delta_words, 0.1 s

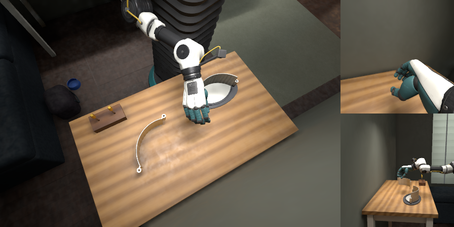R 148 539 204, 45 81 -36, -22 -29 -93, 28, tips 15 25 124, 21 69 126, 4 68 125, -12 70 122, -27 71 109. Base. Camera 693, 3 93 36, 100 -3 0

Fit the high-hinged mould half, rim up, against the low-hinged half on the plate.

R left 17 down 2 near 20 cw 10 open 1t500500500l500501500 B500500500
